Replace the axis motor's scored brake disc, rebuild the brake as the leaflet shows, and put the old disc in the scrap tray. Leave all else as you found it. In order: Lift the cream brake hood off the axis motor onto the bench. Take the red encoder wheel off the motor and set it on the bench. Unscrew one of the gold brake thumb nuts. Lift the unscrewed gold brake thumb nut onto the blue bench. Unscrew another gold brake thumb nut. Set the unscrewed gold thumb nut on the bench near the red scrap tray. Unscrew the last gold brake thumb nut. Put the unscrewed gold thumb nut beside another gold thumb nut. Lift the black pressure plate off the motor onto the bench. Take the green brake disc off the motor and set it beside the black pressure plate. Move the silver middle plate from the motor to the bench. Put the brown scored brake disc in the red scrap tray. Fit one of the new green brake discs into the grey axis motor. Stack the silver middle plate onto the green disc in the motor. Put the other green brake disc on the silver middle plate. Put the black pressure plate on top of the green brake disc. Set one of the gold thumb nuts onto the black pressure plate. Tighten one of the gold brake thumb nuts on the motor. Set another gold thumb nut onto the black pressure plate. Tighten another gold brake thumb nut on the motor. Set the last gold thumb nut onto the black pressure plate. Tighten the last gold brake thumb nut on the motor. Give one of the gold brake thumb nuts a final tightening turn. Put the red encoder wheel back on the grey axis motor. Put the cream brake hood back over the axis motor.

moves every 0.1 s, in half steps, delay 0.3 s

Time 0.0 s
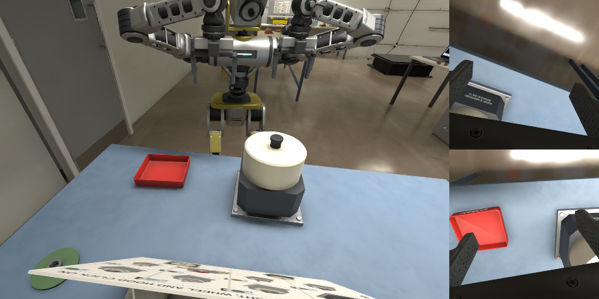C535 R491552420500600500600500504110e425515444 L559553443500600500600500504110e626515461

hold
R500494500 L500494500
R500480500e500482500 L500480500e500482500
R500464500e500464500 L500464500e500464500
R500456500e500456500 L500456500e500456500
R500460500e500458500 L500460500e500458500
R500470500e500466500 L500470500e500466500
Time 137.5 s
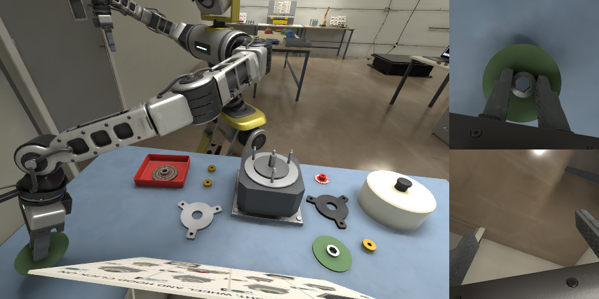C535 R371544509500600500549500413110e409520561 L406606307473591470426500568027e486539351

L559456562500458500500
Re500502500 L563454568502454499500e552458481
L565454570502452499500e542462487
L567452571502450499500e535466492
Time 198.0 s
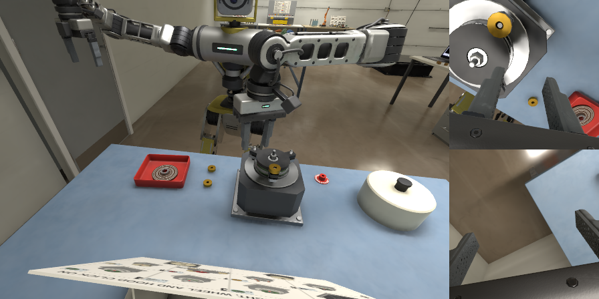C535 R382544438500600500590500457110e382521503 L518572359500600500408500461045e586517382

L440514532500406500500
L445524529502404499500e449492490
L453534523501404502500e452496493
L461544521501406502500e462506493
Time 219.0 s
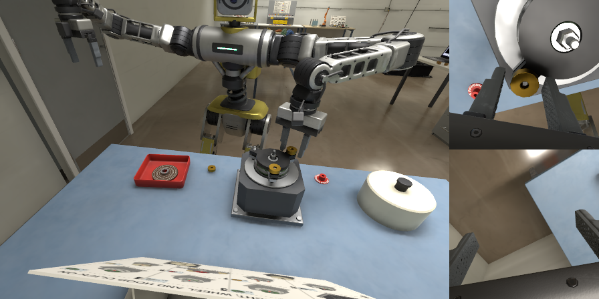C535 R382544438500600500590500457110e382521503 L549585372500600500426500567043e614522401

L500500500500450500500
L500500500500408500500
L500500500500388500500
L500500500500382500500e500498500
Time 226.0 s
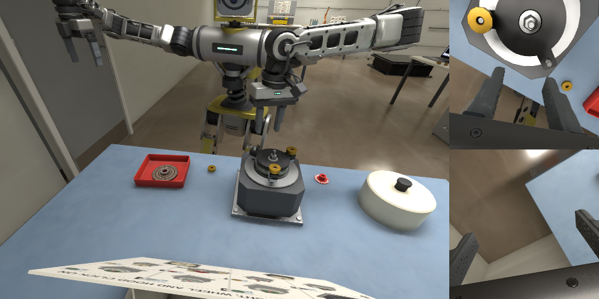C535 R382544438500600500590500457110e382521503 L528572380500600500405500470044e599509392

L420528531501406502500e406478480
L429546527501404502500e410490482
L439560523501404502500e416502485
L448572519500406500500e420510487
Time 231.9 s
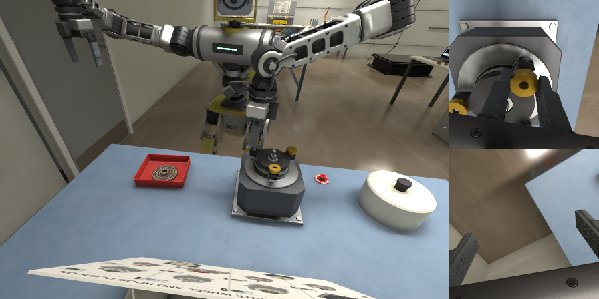C535 R381544438500600500590500457110e382521503 L523581375499600501535500593028e590502389

L498508501
L498516501e500514493
L500520500e501524490
L500518500e505522492
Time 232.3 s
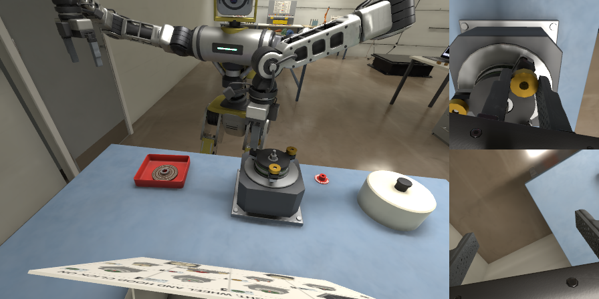C535 R382544438500600500590500457110e382521503 L523581375499600501535500594028e590502389

L500512500
hold
hold
L500504500500550500500
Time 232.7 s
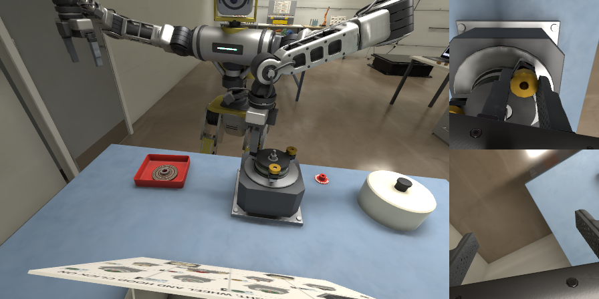C535 R382544438500600500590500457110e382521503 L523584375500600501535500594029e590506388

L500504500498600501500
L500504500498618501500e503510498
L500504500500620500500
L501504502500620500500
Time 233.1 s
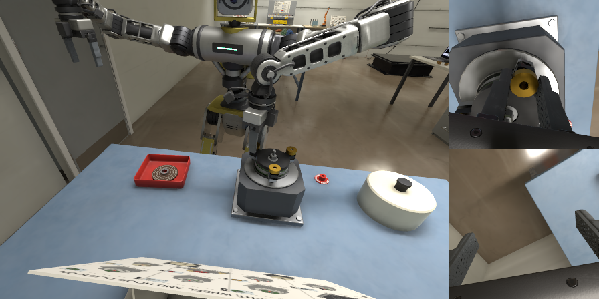C535 R382544438500600500590500457110e382521503 L523584375500600500557500582028e590507387

L501504502498620501500e504510500
L501504502498622501500
L503504501500622500500
L503504501500622500500e502508499
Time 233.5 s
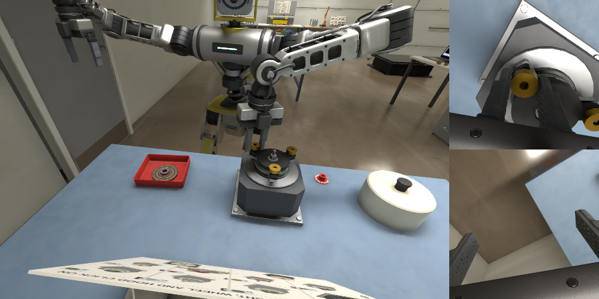C535 R382544438500600500590500457110e382521503 L523585375500600500600500508028e591510387

L503504501500620500500
L503504501500620500500
L504504500500620500500e504508500
L504504500500622500500
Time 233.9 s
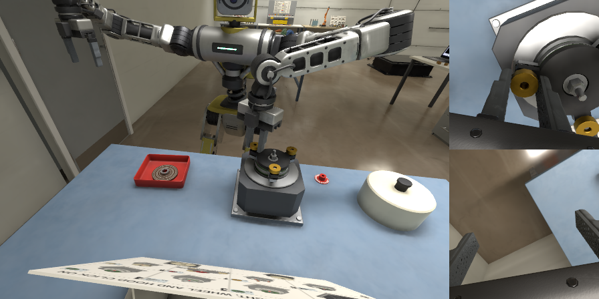C535 R381544438500600500590500457110e382521503 L523585375499600500575501434028e592511387

L503504498497622499500
L503504498497620499500e502508499
L503504498498620501500
L502504496498622501500e500504500
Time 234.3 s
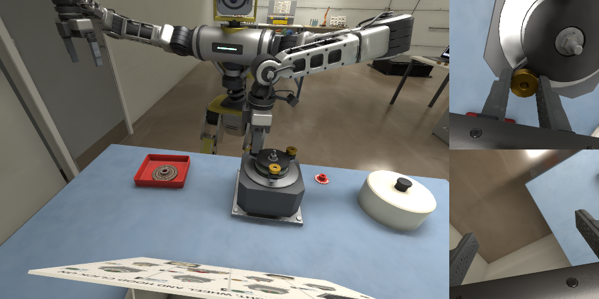C535 R381544438500600500590500457110e382521503 L523585375499600501485501401028e592513386

L502504496497622499500
L502504496497620499500
L502504496498620501500e503506501
L501502497498620501500
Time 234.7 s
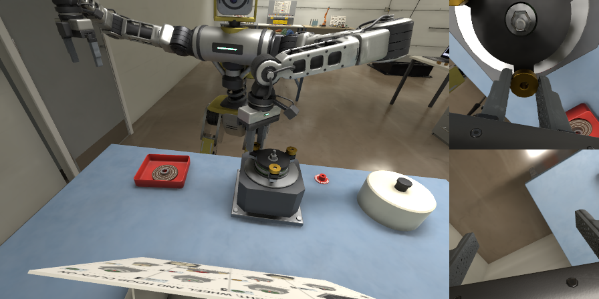C535 R382544438500600500590500457110e382521503 L523585375499600501413500451028e593515386

L500502496498620501500
L500502496498622501500e502506499
L500502496498614501515
L500502496498572501511
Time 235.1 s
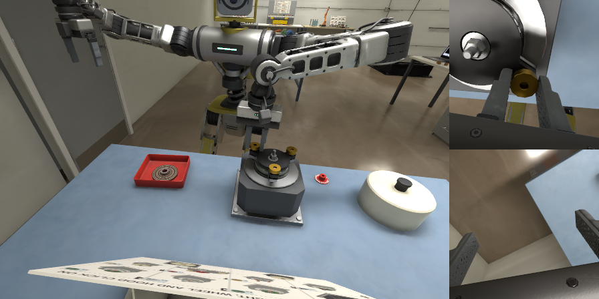C535 R382544438500600500590500457110e382521503 L523585375500600501407500537028e593516386

L499502498
hold
L500500500501492502500
L500500500501450502500e501496502
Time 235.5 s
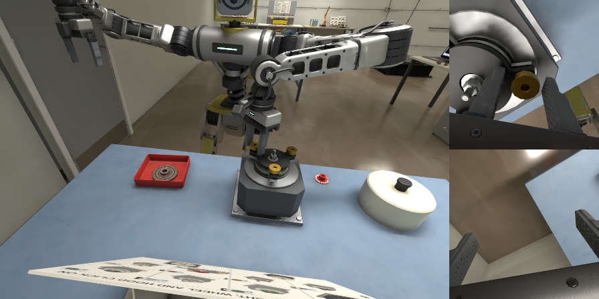C535 R382544438500600500590500457110e382521503 L523585375500600500448500586039e593517385

L500500500500406500500
L500498500500386500500e498492501
L500500500500382500500
L500500500502380499500e496490500
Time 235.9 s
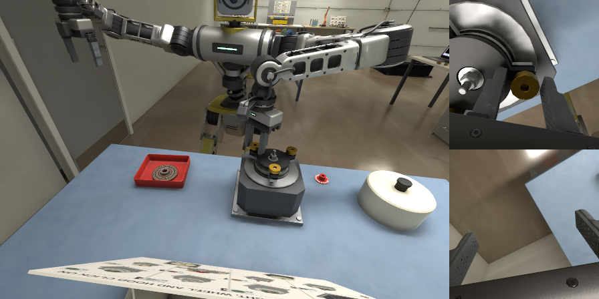C535 R382544438500600500590500457110e382521503 L523585375499600500428499570039e593517386

L501500502502380499500
L500500500500380500500
L500500500500380500500e498492501
L500500500502380499500
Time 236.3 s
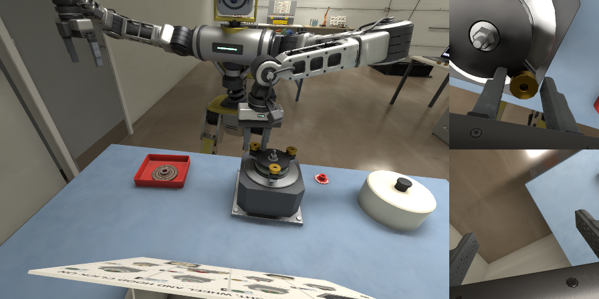C535 R382544438500600500590500457110e382521503 L523585375500600500401500488039e593516386

L500500500502382499500e496490500
L500500500500382500500
L500500500500380500500
L500500500500380500500e498490501
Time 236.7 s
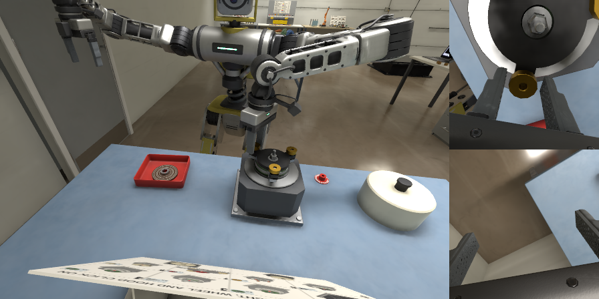C535 R382544438500600500590500457110e382521503 L523585375500600500438500421039e593514386

L500500500502380499500
L500500500502380499500e497486502
L500500500500380500500
L500500500500382500500
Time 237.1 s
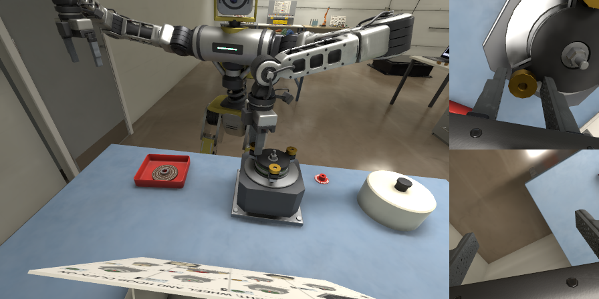C535 R382544438500600500590500457110e382521503 L523585375500600500533500406039e592513386

L501500502501382502500e499490503
L500500500501380502500
L500500500500380500500
L500500500502382499500e497490502
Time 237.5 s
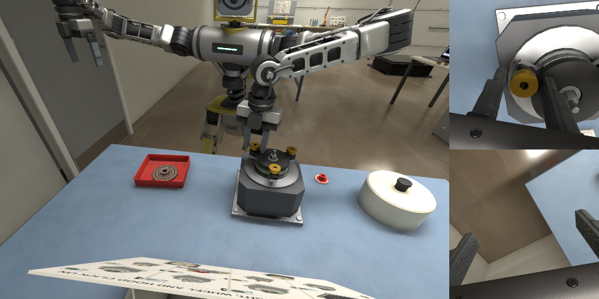C535 R382544438500600500590500457110e382521503 L523585375500600500590500457039e591511386

L500500500502382499500
L500500500500380500500e495486503
L501500502500388500480
L500500500500430500500
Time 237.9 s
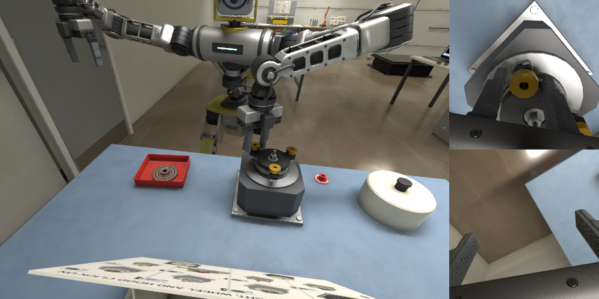C535 R382544438500600500590500457110e382521503 L523585375500600500585500553039e591509387

L500500500
L500500500500496500500
hold
hold
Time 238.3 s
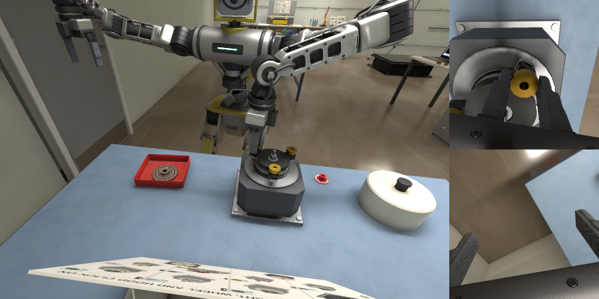C535 R382544438500600500590500457110e382521503 L523585375500600500535500593029e590506387

L500500500500550500500
L500500500500600500500e503508498
L500500500500618500500
L500500500500620500500
L500500500500620500500e504508500
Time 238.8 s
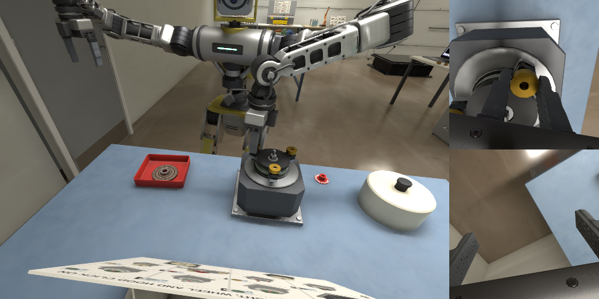C535 R382544438500600500590500457110e382521503 L523585375500600500548500588029e590507387

L500500500498620501500
L501500502498620501500
L501500502500620500500e503510498
L503500501500618500500
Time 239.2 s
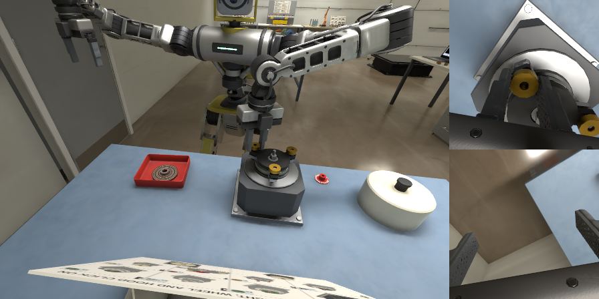C535 R382544438500600500590500457110e382521503 L523585375500600500598500518029e591509387

L503500501500618500500e503504501
L503500501500620500500
L503500501500620500500
L504500500500620500500e504506500
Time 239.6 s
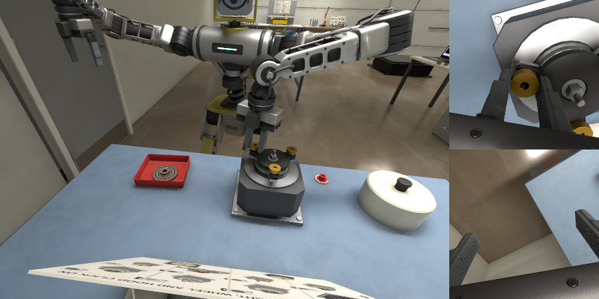C535 R381544438500600500590500457110e382521503 L523585375500600500575500434029e592512386

L504500500498620501500
L503500498498618501500
L503500498497618499500e500504500
L503500498497620499500
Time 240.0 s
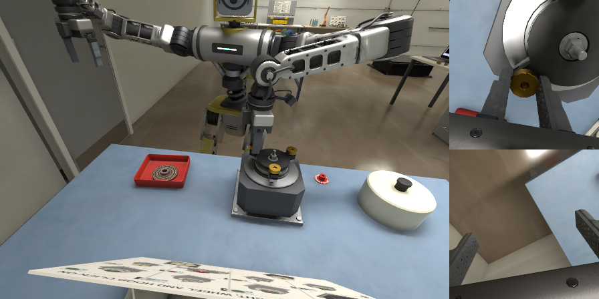C535 R381544438500600500590500457110e382521503 L522585375499600501495501400029e592513386

L503500498497620499500
L503500498498618501500e503504501
L502500496498618501500
L502500496498620501500
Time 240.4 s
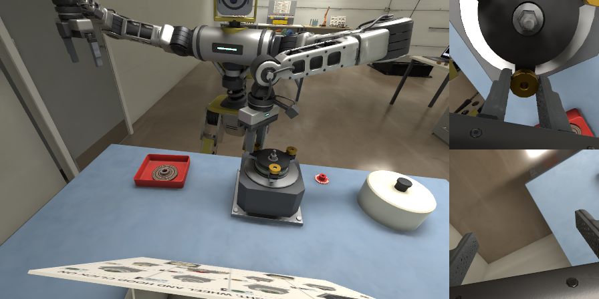C535 R381544438500600500590500457110e382521503 L523585375500600501419500442029e593515386

L502500496498620501500e503504501
L501500497498620501500
L501500497499610503514
L501500497499570503510
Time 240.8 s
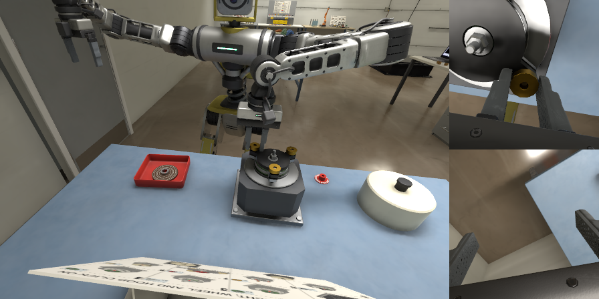C535 R382544438500600500590500457110e382521503 L523585375500600501401500516029e593517386

hold
hold
L500500500500492500500
L500500500500450500500e498492501
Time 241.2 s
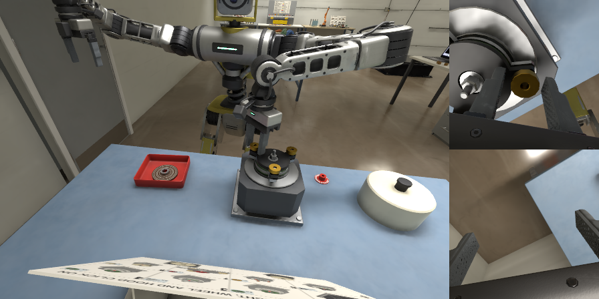C535 R382544438500600500590500457110e382521503 L523585375500600500447499585039e593518386

L500500500500404500500
L498500501500384500500e496490500
L500500500502382499500
L500500500502382499500
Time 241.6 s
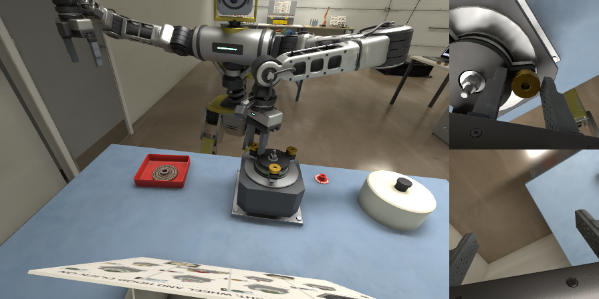C535 R382544438500600500590500457110e382521503 L523585375499600500436499577039e593517386

L500500500500380500500e498492501
L500500500500380500500
L500500500500380500500
L500500500502380499500e498492501
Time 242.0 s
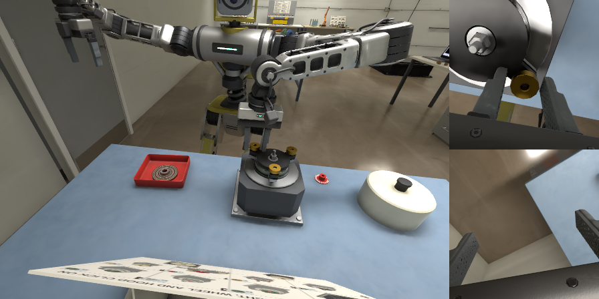C535 R382544438500600500590500457110e382521503 L523585375500600501400500500039e593516386

L500500500502382499500
L500500500500382500500e498490501
L500500500500380500500
L500500500500380500500e496492500
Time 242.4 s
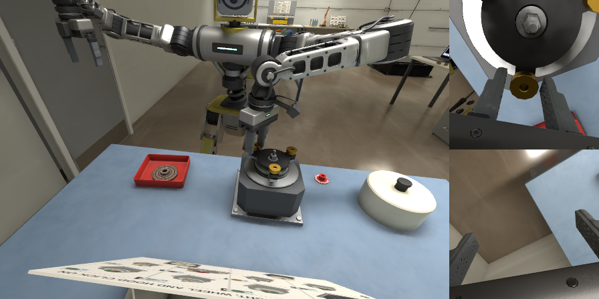C535 R382544438500600500590500457110e382521503 L523585375500600500430500429039e593515386

L500502500502380499500
L500500500503380501500e497490502
L500498500501382502500
L500498500500382500500
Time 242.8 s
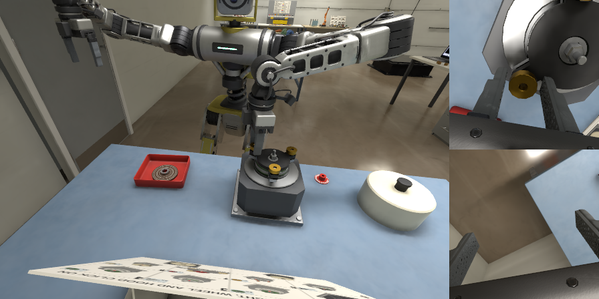C535 R382544438500600500590500457110e382521503 L523585375500600500512500401039e592513386

L500500500500380500500e494488502
L500500500500380500500
L501500502502380499500
L500500500502380499500e496490500
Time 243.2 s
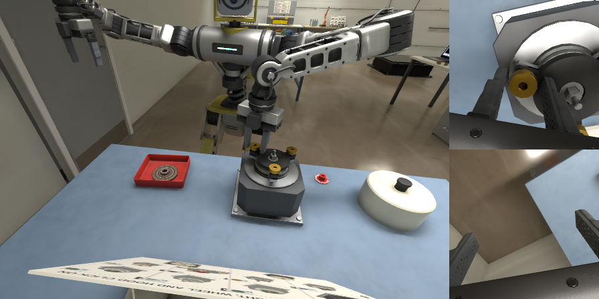C535 R382544438500600500590500457110e382521503 L523585375499600500590501457039e592511387

L500500500500382500500
L500500500500382500500e495486503
L500500500500388500481
L499500498500430500500
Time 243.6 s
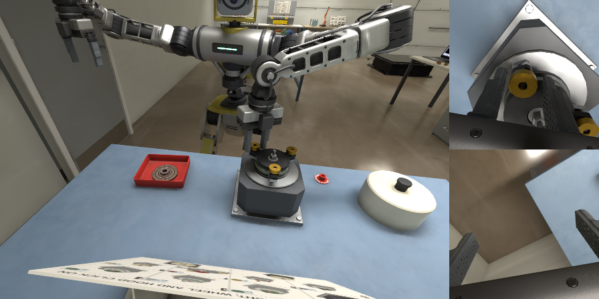C535 R382544438500600500590500457110e382521503 L523585375500600500590500544039e591509387

L500500500500476500500
hold
hold
hold
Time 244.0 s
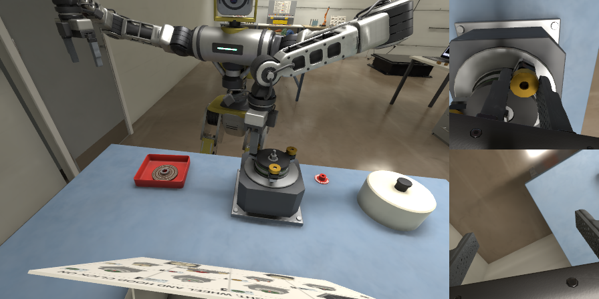C535 R382544438500600500590500457110e382521503 L523585375500600500537500593029e590507387

L500500500500550500500
L500502500500600500500e503508498
L500502500500618500500
L500502500500618500500
L500502500498618501500e504510500
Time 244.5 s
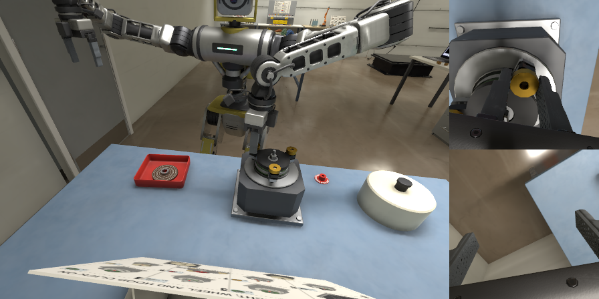C535 R382544438500600500590500457110e382521503 L523585375500600500549500587029e590507387

L501502502499620503500
L501502502500620500500
L501502502500620500500e502506499
L503502501500620500500
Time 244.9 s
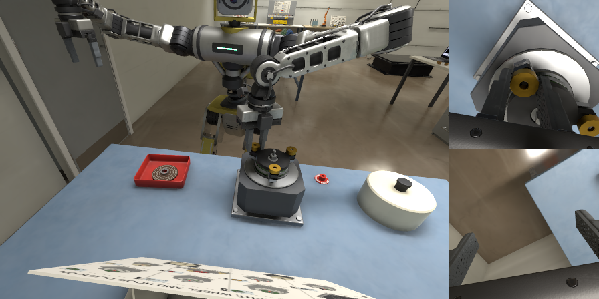C535 R382544438500600500590500457110e382521503 L523585375500600500596500529029e591510387

L503502501500620500500
L503502501500618500500e504508500
L503502501500618500500
L504502500500620500500
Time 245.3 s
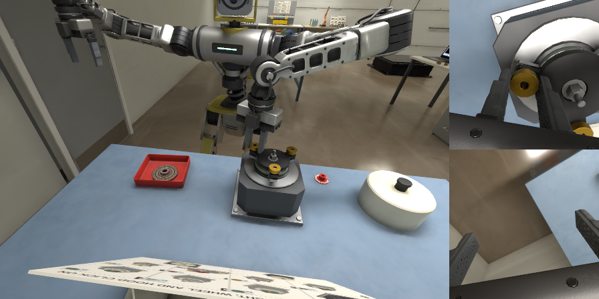C535 R381544438500600500590500457110e382521503 L522585375499600500575501434029e592511386

L504502500498620501500e506506501
L504502500498620501500
L503502498497620499500
L503502498497618499500e502506499
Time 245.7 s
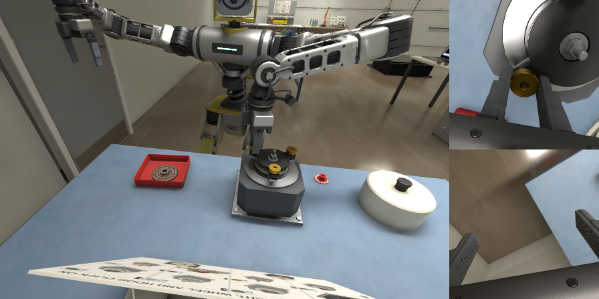C535 R381544438500600500590500457110e382521503 L522585375499600501495501400029e592514386

L503502498497618499500
L503502498498620501500
L502502496498620501500e503506501
L502502496498620501500
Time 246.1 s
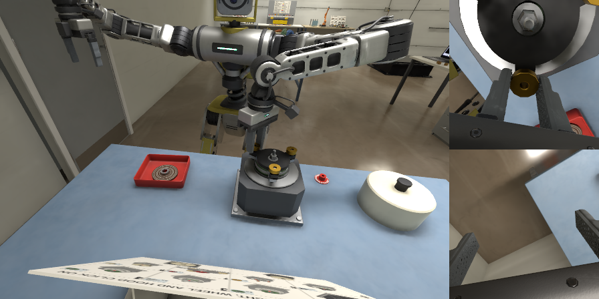C535 R382544438500600500590500457110e382521503 L522585375499600501419500441029e593515386

L502502496498620501500e506504501
L502502496498618501500
L501502497499610503515
L501500497499570503510e504502502
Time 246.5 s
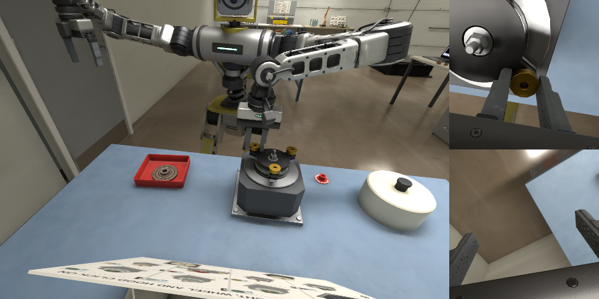C535 R382544438500600500590500457110e382521503 L523585376500600501401500516029e593517385

L499500498498526501500
hold
L500500500500492500500
L502500499500450500500
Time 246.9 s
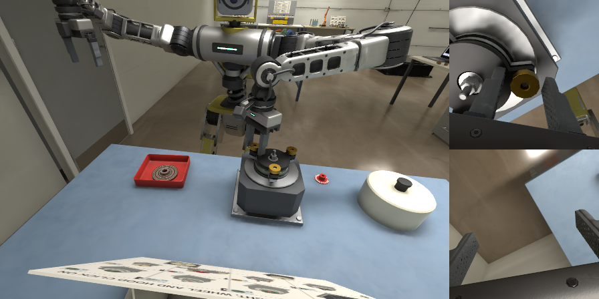C535 R382544438500600500590500457110e382521503 L523586375500600501447499585039e593518386

L500500500500406500500
L500500500500386500500e498492501
L500500500500384500500
L500500500500382500500
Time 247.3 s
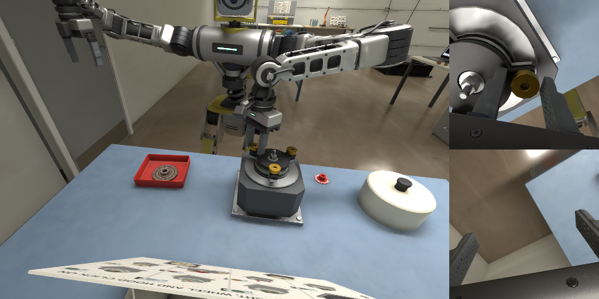C535 R382544438500600500590500457110e382521503 L523586375500600500436500577039e593517386

L500500500501382502500e498494501
L500500500503382501500
L500500500502384499500e496490500
L500500500500384500500
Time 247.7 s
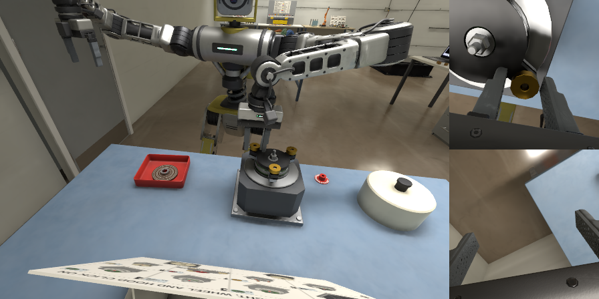C535 R382544438500600500590500457110e382521503 L523586375500600500400500501039e593517386

L500500500500382500500
L500500500502382499500e496488500
L500500500502384499500
L498500501500384500500
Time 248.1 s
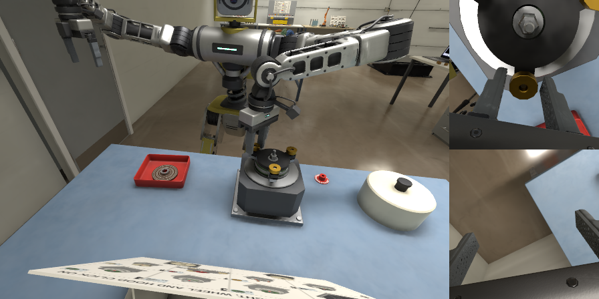C535 R381544438500600500590500457110e382521503 L523586375499600500435500424039e593515386

L501500502500382500500e498492501
L500500500500382500500
L500500500500382500500
L500502500503382501500e497490502
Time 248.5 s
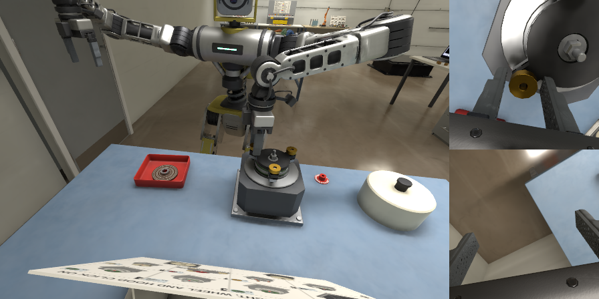C535 R381544438500600500590500457110e382521503 L523585375500600500506500400039e592513386

L500500500503384501500
L500498500500384500500
L500500500500382500500e497490502
L500500500500382500500
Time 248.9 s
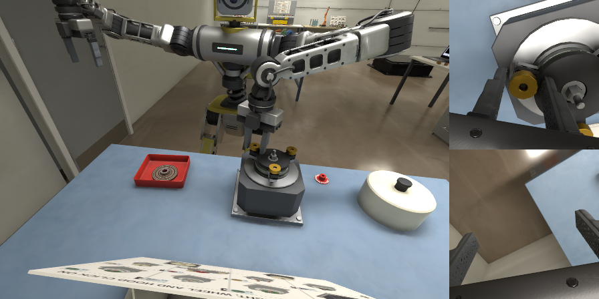C535 R382544438500600500590500457110e382521503 L523586375500600500587501451039e592511386

L500500500500392500481
L500500500500432500500
hold
L500500500500496500500
